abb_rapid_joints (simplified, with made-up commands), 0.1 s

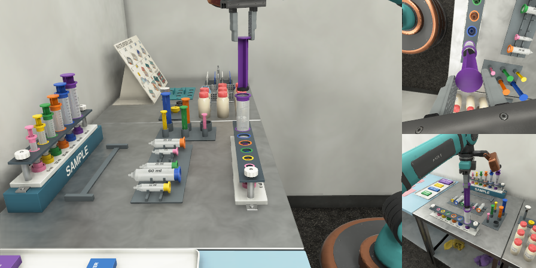R joints 28 -5 80 0 105 62, 514 -243 332, 0 0 -100, 100 0 0, 39. Camera 941 641 430, -29 -88 -36, -94 33 -4
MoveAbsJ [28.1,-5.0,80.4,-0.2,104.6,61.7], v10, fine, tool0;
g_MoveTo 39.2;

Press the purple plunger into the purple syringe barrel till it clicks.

MoveAbsJ [28.2,-4.9,80.4,-0.1,104.6,61.7], v10, fine, tool0;
g_MoveTo 29.5;
